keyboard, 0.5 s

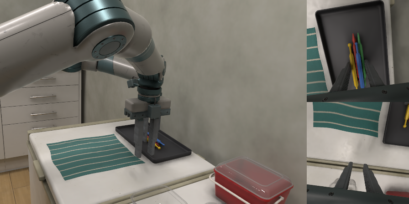R 2 371 741, 0 100 0, 85 0 52, 34. L 22 464 1057, 0 100 0, 85 0 53, 42. Base. Camera 483, 2 28 96, 100 -8 0

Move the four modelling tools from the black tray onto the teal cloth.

L> a31 r38 s21 x3
